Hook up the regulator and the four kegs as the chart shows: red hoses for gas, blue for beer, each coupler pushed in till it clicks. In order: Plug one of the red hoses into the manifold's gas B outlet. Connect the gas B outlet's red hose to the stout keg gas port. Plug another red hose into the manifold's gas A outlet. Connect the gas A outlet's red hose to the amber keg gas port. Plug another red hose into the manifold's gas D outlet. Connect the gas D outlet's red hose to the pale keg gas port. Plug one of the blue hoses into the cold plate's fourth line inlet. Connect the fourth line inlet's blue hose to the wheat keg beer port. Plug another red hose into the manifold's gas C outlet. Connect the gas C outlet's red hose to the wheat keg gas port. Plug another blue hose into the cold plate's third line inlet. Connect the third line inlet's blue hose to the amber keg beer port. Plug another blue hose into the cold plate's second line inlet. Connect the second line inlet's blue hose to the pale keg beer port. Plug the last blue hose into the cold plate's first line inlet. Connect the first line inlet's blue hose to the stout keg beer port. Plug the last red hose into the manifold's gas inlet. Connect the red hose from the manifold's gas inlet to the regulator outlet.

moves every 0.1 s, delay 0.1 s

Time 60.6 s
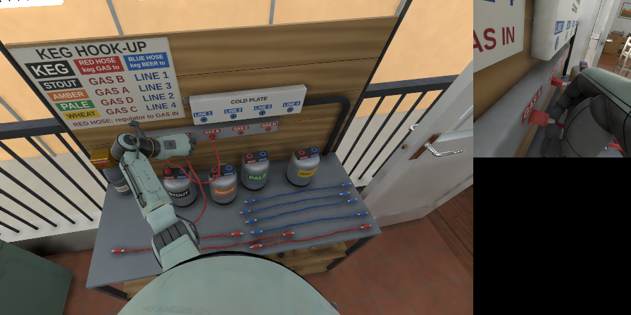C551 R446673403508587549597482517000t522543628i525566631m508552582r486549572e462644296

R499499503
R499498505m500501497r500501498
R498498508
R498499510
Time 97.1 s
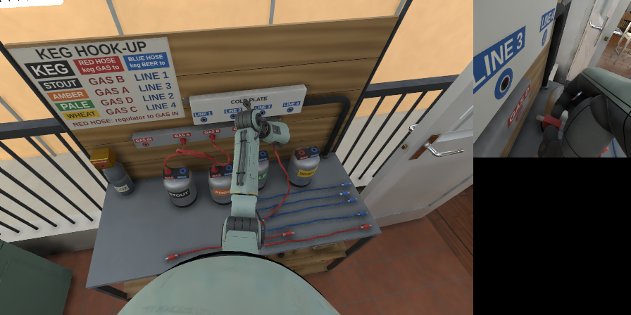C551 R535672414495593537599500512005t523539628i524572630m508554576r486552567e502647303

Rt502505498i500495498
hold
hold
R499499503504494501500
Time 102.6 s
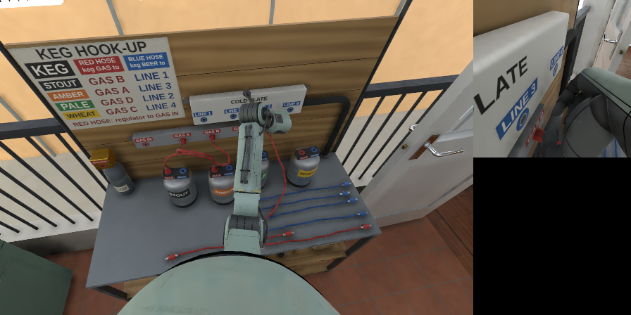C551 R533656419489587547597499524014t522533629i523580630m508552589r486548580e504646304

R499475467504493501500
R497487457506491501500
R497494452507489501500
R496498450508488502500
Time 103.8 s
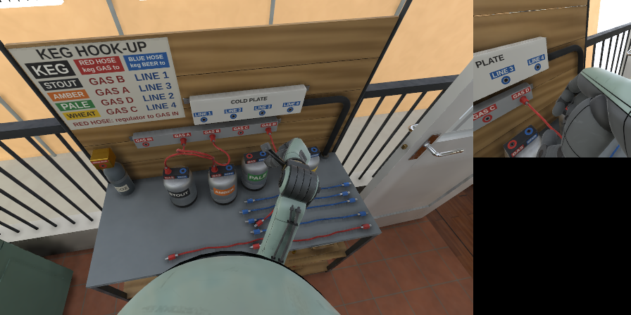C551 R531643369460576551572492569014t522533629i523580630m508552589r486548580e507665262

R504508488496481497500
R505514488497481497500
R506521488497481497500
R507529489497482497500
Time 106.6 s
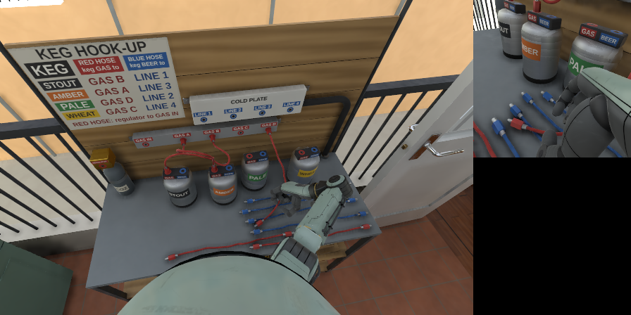C551 R543716358464588470435499576014t522533629i523580630m508552589r486548580e534648289

R495514513502491497500
R497511511502493498500
R498509509502494499500
R498506507501495499500
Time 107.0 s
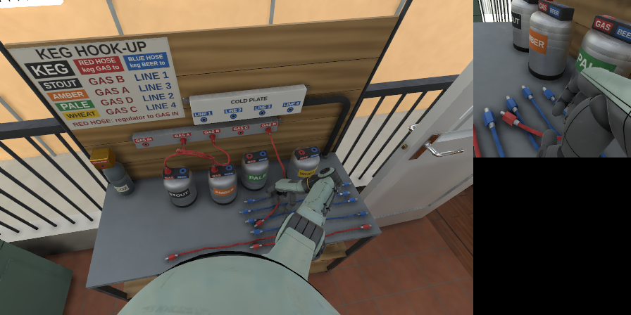C551 R541722364471590467425500566014t522533629i523580630m508552589r486548580e539639301

R499503504
hold
hold
R499505498503501498500
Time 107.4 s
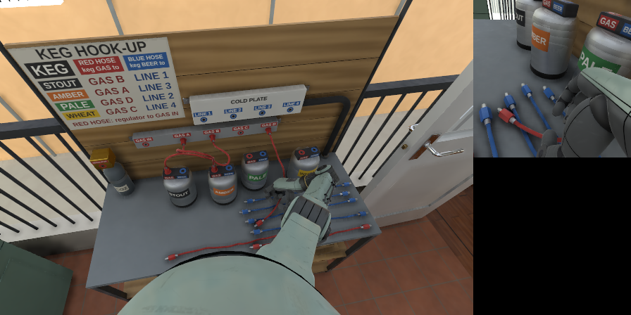C551 R540724366474591467422500562014t522533629i523580630m508552589r486548580e541632307

R497510496505502496500
R496511494506502495500
R496511494506502495500
R495516493506502495500
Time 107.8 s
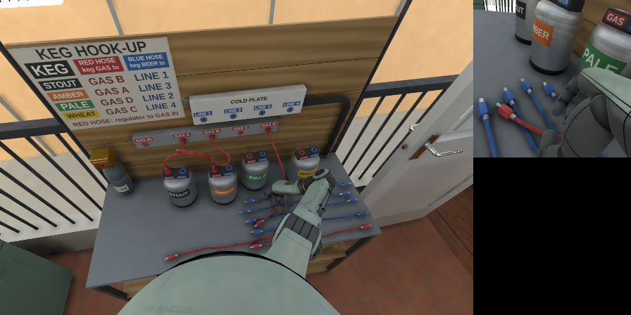C551 R540727365478594473423500564014t522533629i523580630m508552589r486548580e535642299

R496519495505502496500
R498518498503501497500
R500513499
R500507500
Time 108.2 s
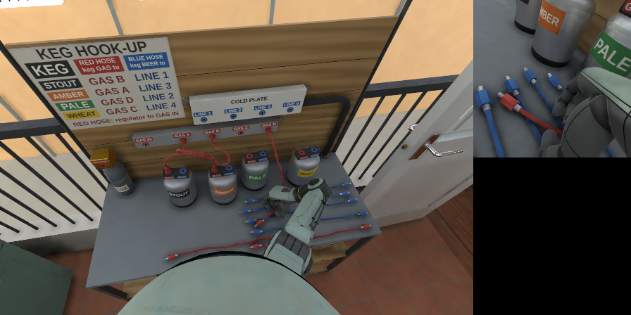C551 R539735363483597480425500566014t522533629i523580630m508552589r486548580e530649292

hold
R500499500
Rr501500500
hold
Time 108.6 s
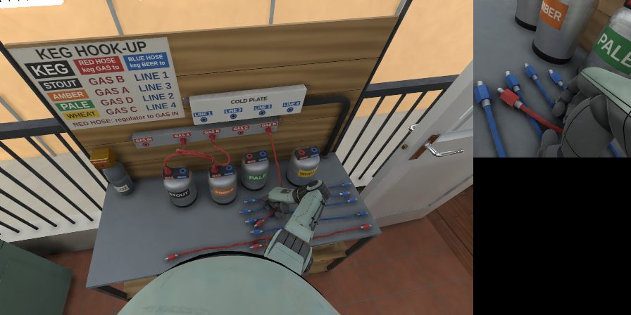C551 R538737363483597480425500566014t522533629i523580630m508552589r486548580e531648292

hold
Rt500503500i501496500
Rt500505500i501495500
Rr499500500
Ri500495500
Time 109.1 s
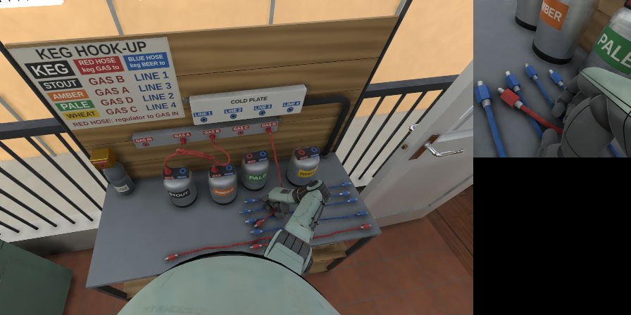C551 R538737363483597480425500566010t522535629i524577630m508552589r487548580e531648292

Ri500495500
Rt499501500
Rt500502500i501495500
Rt500503500i501495500
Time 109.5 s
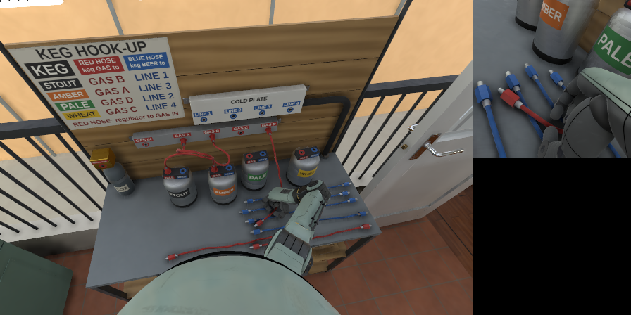C551 R538737363483597480425500566004t522538629i524571630m508552589r486548580e531648292

Rt500504500
Rt500504500i500495500
Rt500504500i500495500
Rt500504500
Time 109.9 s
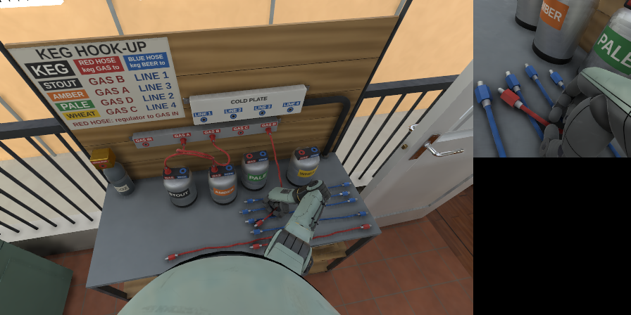C551 R539737363483597480425500566000t522542629i525566630m508552589r486548580e531648292

Rt500504500i501495499
Rt500505500
Rt500506499
Rt500504497
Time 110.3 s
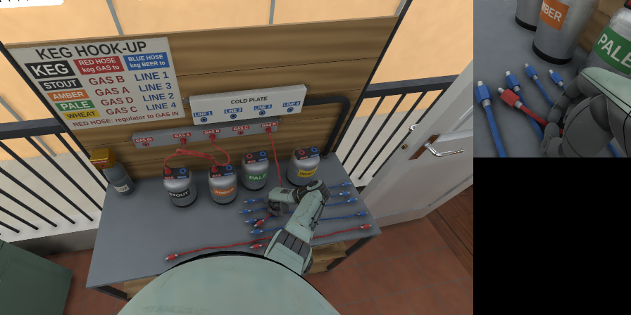C551 R539737363483597480425500566000t522545630i525563632m508552589r486548580e531648292

Rt501509494i502491494m500500497r500500497
Rt502514492i503487491m500499496
Ri502486491r500500496
Rm500500496r500500496
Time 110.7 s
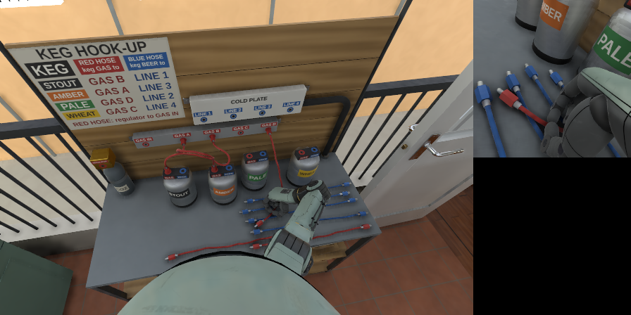C551 R539737363483597480425500566000t523545630i526563631m508552587r486548578e531648292

Rt502514492m500500496
Rm500500496r500500497
Rm500500496r500501497
Rm500500496r500501497
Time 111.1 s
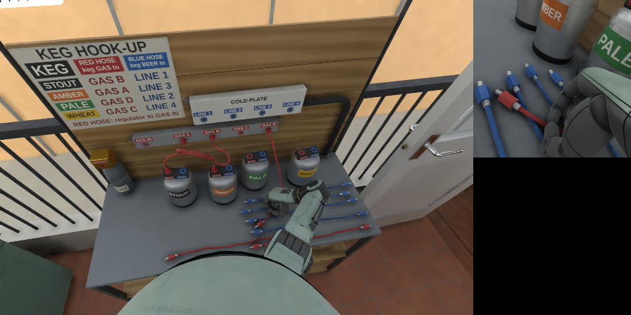C551 R539737363483597480425500566000t523545630i526563632m508552582r486548574e531648292

R498494500m500500496r500501497
R496483499m500501497r500501497
R489478497r500501497
R481479496m500502498r500501498
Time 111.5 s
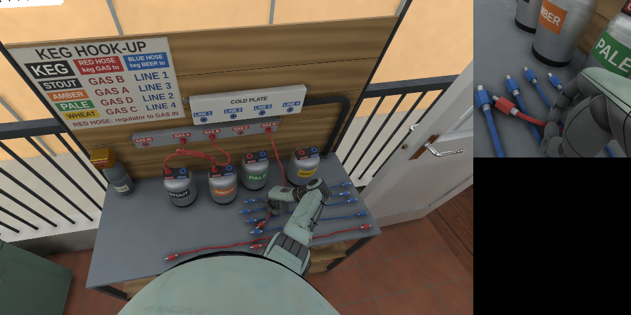C551 R538733363483597481425500566000t523545630i526563632m508552577r486550570e529650290

R473486496500498501500r500502498
R467495496500497501500r500501499
R464500495499497500500
R464501494499497500500
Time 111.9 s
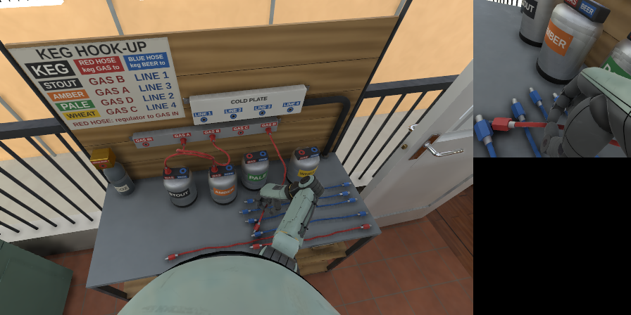C551 R527727361484597481423500564000t523545630i526562632m508554576r486552567e521656284

R469504495500497501500
R476510496
R483513497
R490514499
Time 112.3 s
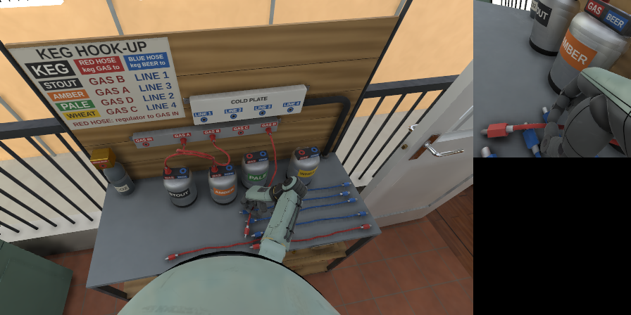C551 R513729359485597479421500561000t523545630i526562632m508554575r486552567e515659279

R495511500
hold
hold
R500500499
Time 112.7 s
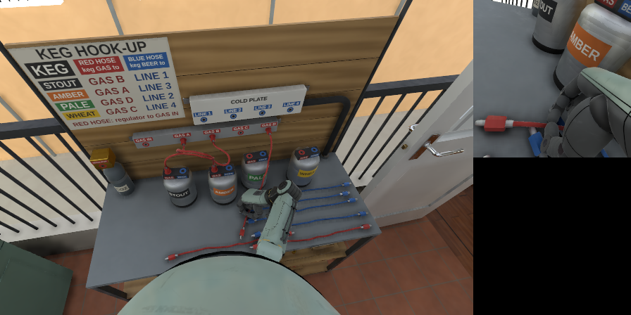C551 R510733359484597479421500561000t523545630i526562632m508554575r486552567e514659279

hold
hold
hold
Rt501513493i502488492m500500501r500500501
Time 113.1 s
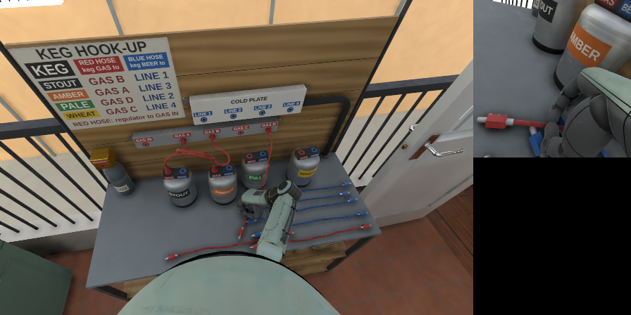C551 R510733358484597480421500561000t523545630i526562632m508554575r486552567e513659279

Rt500505495i500498495m500499505r500498504
Rt500494498i498511498m500501508r500497509
Rt500488501i498516499m500497509r500500508
Rt500486503i498516501m500499509r500499507
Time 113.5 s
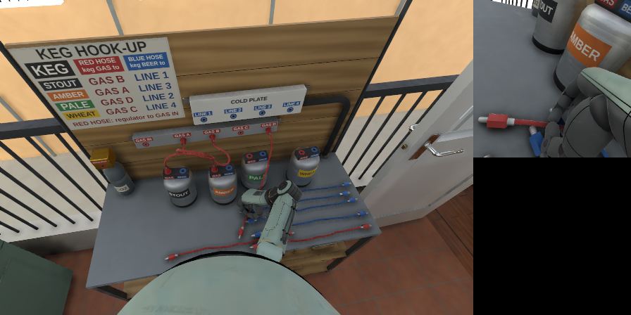C551 R510733358484597480421500561000t522545628i525565629m508553580r486550571e513659279

Rt500492501i499509501m500498505r500499505
Ri500502500m499501504
hold
Rt500500499
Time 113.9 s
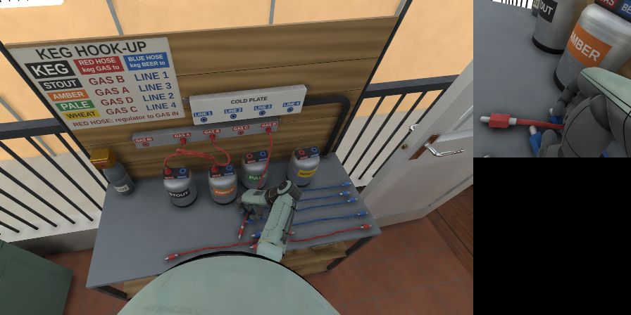C551 R510733358484597480421500561014t522533629i523580630m508552588r486548579e513659279

hold
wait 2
R500496500
R500485500
R500476499500499500500
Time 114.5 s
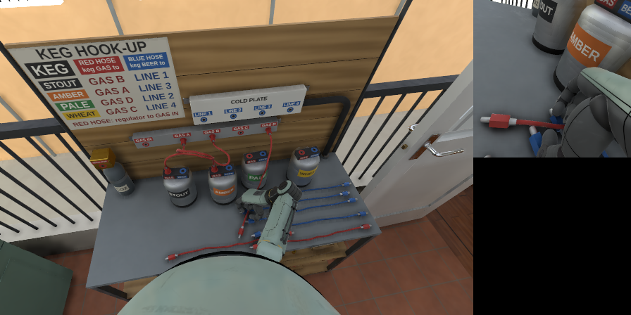C551 R510733358484597479421500561014t522533628i523580630m507553590r486548580e513659279

R498474495498497501500
R496480489496495503500
R494494482493493505500
R494505478491491506500
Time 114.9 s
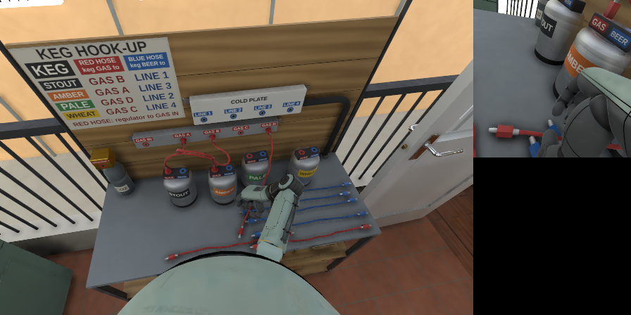C551 R509722356483596477418500558014t522533628i523580630m507553590r486548580e513660277

R494507479492492505500
R495506485495495503500
R497503492
hold
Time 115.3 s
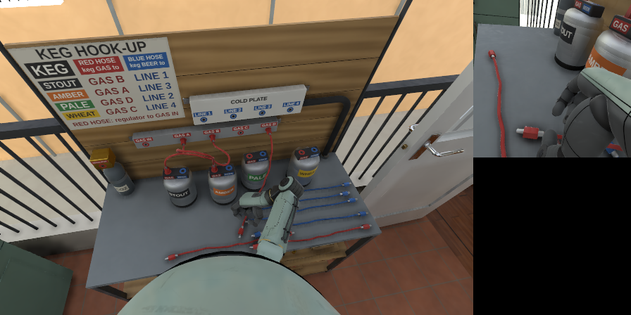C551 R507725347480592465413500549014t522533628i523580630m507553590r486548580e513659278

hold
hold
R498501503497495497500
R496502506494491495500
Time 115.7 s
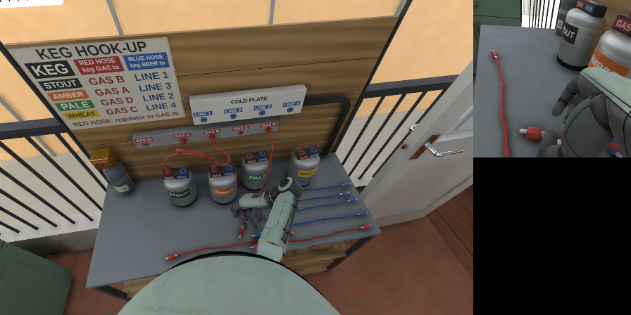C551 R506725346481591464412501548014t522533628i523580630m507553590r486548580e513659278

R494503506492489494500
R494506503492488494500
R495512493494491495500
R496517484497495497500
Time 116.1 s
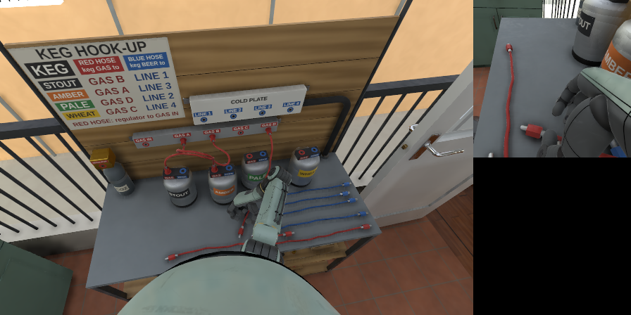C551 R505727347496587451406513531014t522533628i523580630m507553590r486548580e513655289

R497519483
R498518489
R500517494
R500514498
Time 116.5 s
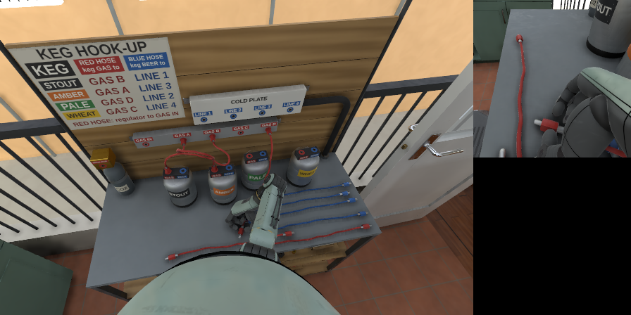C551 R504735341499587450405515528014t522533628i523580630m507553590r486548580e511656288

R500507500
hold
Ri499501501
hold
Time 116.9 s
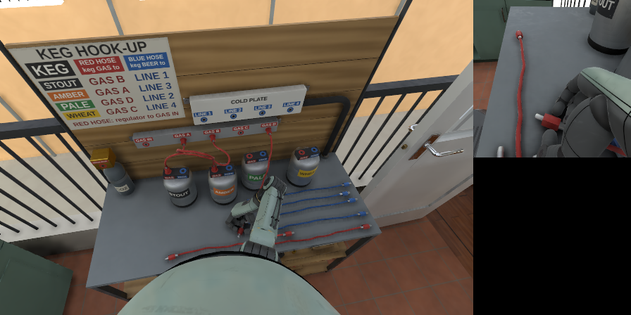C551 R504738341499587450405515528014t522533628i524579630m507553590r486548580e512655289

R501502500t500501500i499500501
Rt500505500i500496501
R501503500
R501504500i500496501
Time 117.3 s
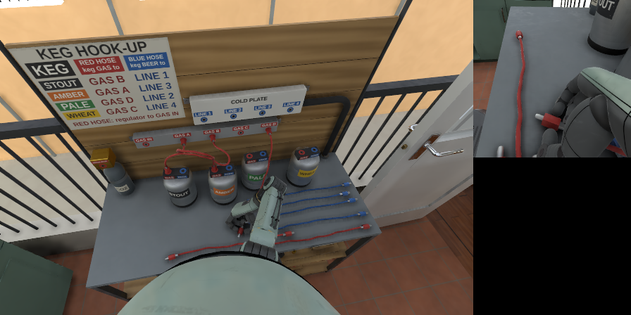C551 R504738341499587451405515528010t522536629i524577630m507553590r486548580e512655288

R501504499t500502500i500496501
R501504499
R501505499t500499499i500499500
Rt501505497i501495498m501500497r500501497
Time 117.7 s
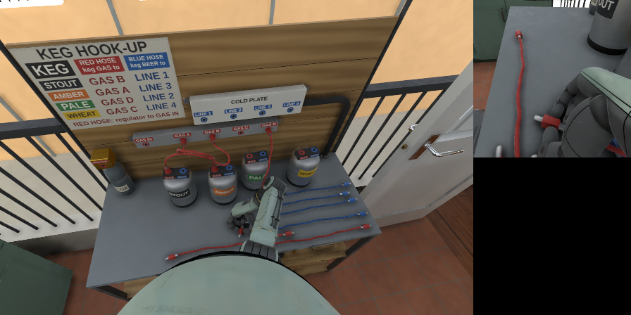C551 R504738341499587451405514528006t522538629i524573629m507553590r486548580e512655289

Rt501510495i501491496m501500496r500500496
R501503498t501511495i501490496
R501500498m500500496r500500497
R501489498t501511496i502490497m500500496r500500497
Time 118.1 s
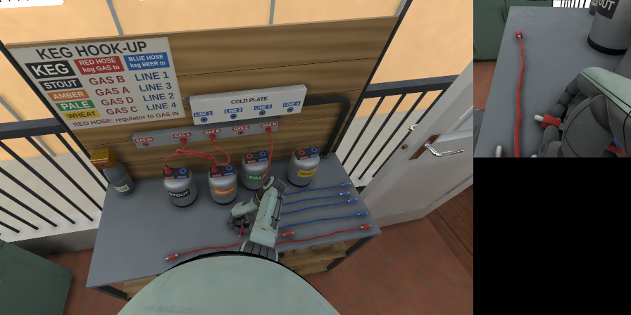C551 R504738341499587451405514528004t523539627i524572628m508553586r486548576e512655289

R501475499500500498500m500500496r500500497
R502469501504501497500t501510496i502491497m500500496r500501497
R502470500507501497500t501511495i501490496m500500496r500501497
R503471499509501497500r500501497
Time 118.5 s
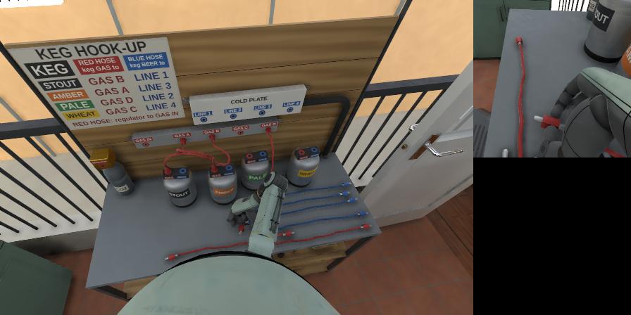C551 R505728341501589455406516530004t522539628i525571630m508553581r486549572e510658283

R504470500511501496500t501513494i501489495m500500497r500501497
R505469500512501495500i502489495m500501497r500501497
R505467500514501495500
R505465500516501494500r500502499
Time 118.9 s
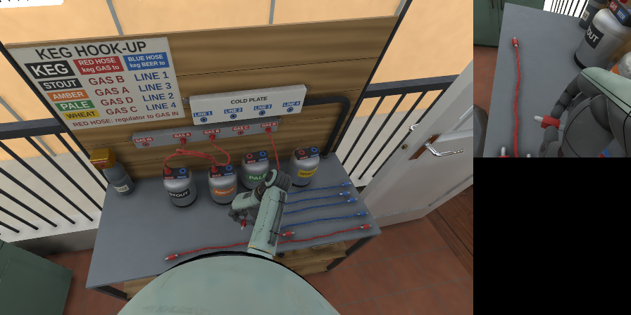C551 R507715342507596472408516535004t522539628i524571630m508553577r486550568e507662272

R506464500516502494500
R506463501516502494500
R506464503516501493500
R505466505517501493500
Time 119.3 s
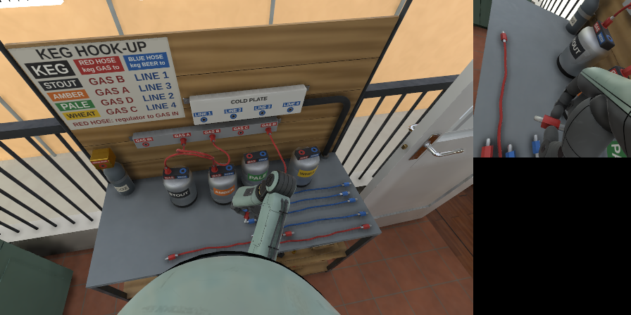C551 R510699343515599497410515541005t522539628i524571630m508554576r486552568e504665261

R505467509517502494500
R504468512517502494500
R504470515517501493500
R503472518517501493500
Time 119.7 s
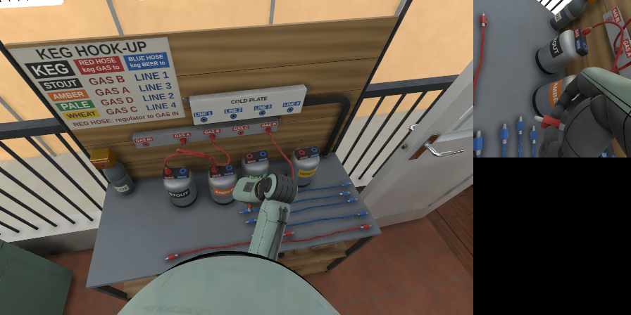C551 R512684349525594522413512547005t522539628i524571630m508554576r486552568e502666256

R502473522517502493500
R502474525517502493500t501512495i502490496
R502475527518501493500t501513494i502489495
R502476528518501494500
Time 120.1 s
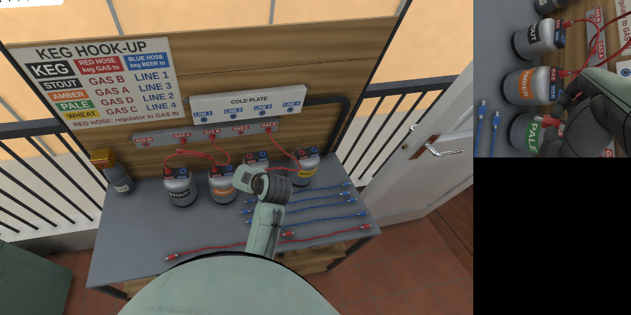C551 R514672360535582544415509552005t522539629i524571630m508554576r486552568e501666254

R502477527518501494500
R502476528518501493500
R501478529518502493500
R501480532518502493500
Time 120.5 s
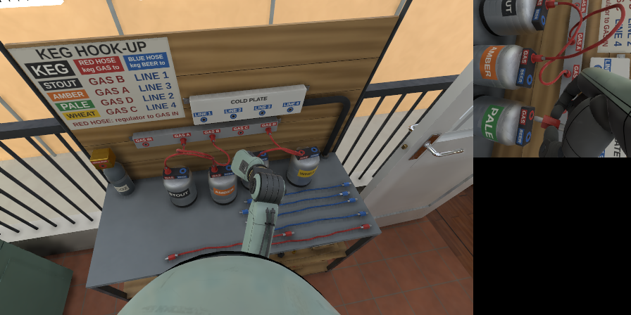C551 R515660374544564563417502555004t522539629i524571630m508554576r486552568e501666254

R500487537516501494500
R499497542514500495500
R497507542511500496500
R496516540508500497500
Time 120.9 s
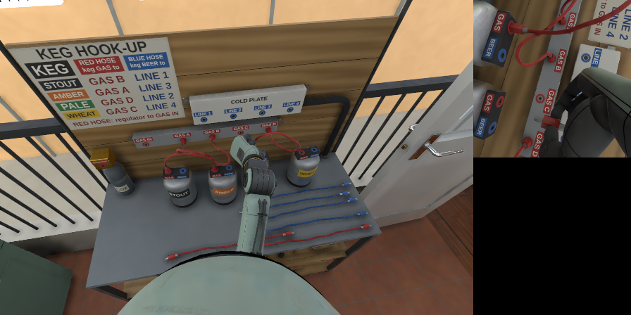C551 R515656391550545574418497557004t522539629i524571630m508554576r486552568e501666257

R496521535506500498500
R497525528504500498500
R497526519
R499525509501500500500
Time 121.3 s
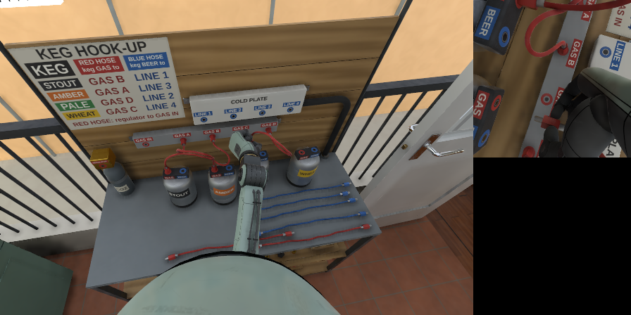C551 R514665406552538577418495557004t522539629i524571630m508554576r486552568e501665264

R500518503
hold
Rt501511495i502490495
Rt501507497i501494497r500500499
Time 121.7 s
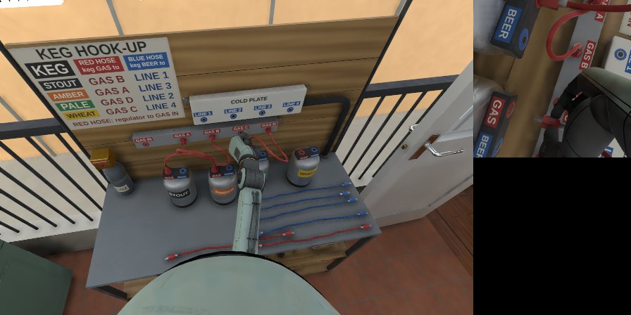C551 R513670407552537577418495557004t522539629i524571630m508554576r486552568e501665264

Rt501506498i501495498
hold
R500502500
R500510499497500501500
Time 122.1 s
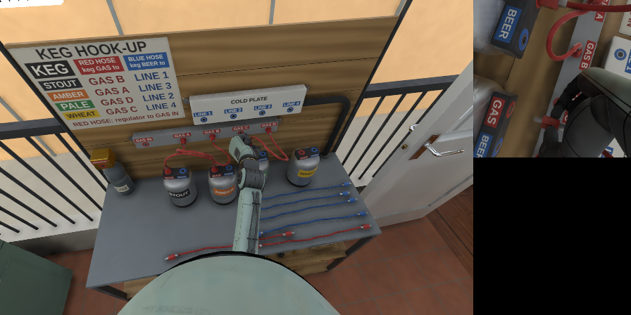C551 R513671407552537577418495557005t522538629i524571630m508554576r486552567e501665264

R500518498495500501500
R500519499495500501500
R500518499
R500512500
